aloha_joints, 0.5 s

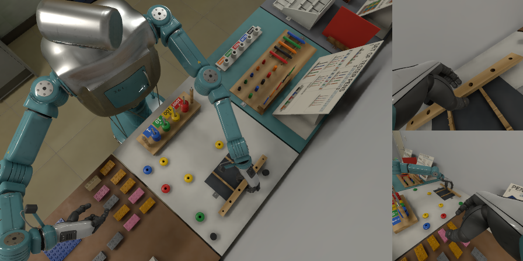R joints 86 60 -40 73 114 -96 -4, 521 -342 1073, -33 47 -82, 82 58 0, 28, tips 15 17 124, 15 77 126, 6 43 74. L joints 92 5 -83 27 63 -45 44, 781 123 846, 9 -20 -98, -98 -18 -5, 37, tips 15 -21 124, 21 -73 125, 4 -73 125. Torso joints 219. Base. Camera 715 -98 1882, -23 20 -95, 64 77 1
[1.598, 0.079, -1.453, 0.470, 1.101, -0.779, 0.770, 0.39, 0.015, -0.021, 0.124, 0.021, -0.073, 0.125, 0.004, -0.073, 0.125, 1.501, 1.045, -0.704, 1.272, 1.997, -1.670, -0.075, 0.30, 0.015, 0.017, 0.124, 0.015, 0.077, 0.126, 0.006, 0.043, 0.074, 0.219, 0.000, 0.000, 0.000]

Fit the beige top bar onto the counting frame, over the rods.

[1.598, 0.079, -1.453, 0.469, 1.101, -0.779, 0.770, 0.20, 0.015, -0.030, 0.124, 0.021, -0.062, 0.125, 0.004, -0.062, 0.125, 1.501, 1.045, -0.704, 1.272, 1.997, -1.670, -0.075, 0.30, 0.015, 0.017, 0.124, 0.015, 0.077, 0.126, 0.006, 0.043, 0.075, 0.219, 0.000, 0.000, 0.000]
